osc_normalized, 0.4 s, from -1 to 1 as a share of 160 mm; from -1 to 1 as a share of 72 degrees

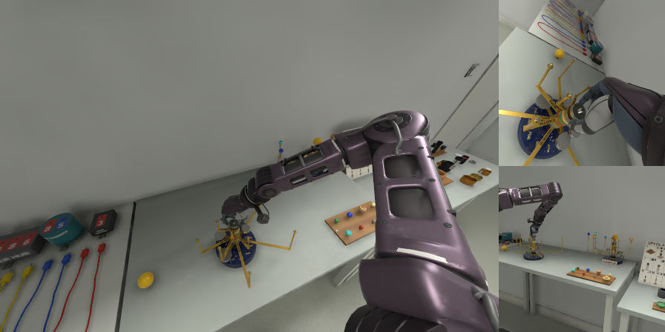R 431 -105 159, -1 0 -100, 48 88 -1, 20, tips 13 16 105, 13 62 105, 5 36 59, -8 34 53, -18 33 47. Base. Camera 130 -35 637, 72 -29 -63, -38 -93 0

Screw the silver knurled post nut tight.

[0.001, -0.003, 0.001, 0.001, 0.002, 0.427, 0.48, 0.000, 0.000, 0.000, 0.000, 0.000, 0.000, 0.000, 0.000, 0.000, 0.001, 0.001, 0.013, 0.000, 0.000, 0.000, 0.000, 0.000, 0.000]
